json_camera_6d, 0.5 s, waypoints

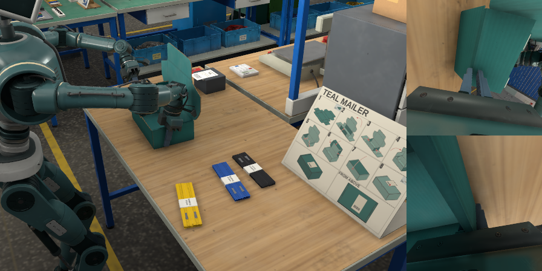R -141 25 1527, -22 88 42, 44 47 -76, 9. L -270 -180 1691, 34 92 -17, 30 -28 -91, 11. Base. Camera 849, -1 -85 -53
{"right": {"position": [-0.141, 0.025, 1.527], "rotation": [0.870, -0.012, 0.493, 0.440, 0.471, -0.765], "gripper": 0.009}, "left": {"position": [-0.270, -0.180, 1.691], "rotation": [0.890, -0.266, 0.370, 0.297, -0.275, -0.914], "gripper": 0.011}, "base": [0.000, 0.000, 0.000]}

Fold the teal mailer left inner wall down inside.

{"right": {"position": [-0.145, 0.038, 1.529], "rotation": [0.845, 0.068, 0.531, 0.444, 0.465, -0.766], "gripper": 0.000}, "left": {"position": [-0.253, -0.146, 1.677], "rotation": [0.893, -0.250, 0.374, 0.348, -0.141, -0.927], "gripper": 0.046}, "base": [0.000, 0.000, 0.000]}
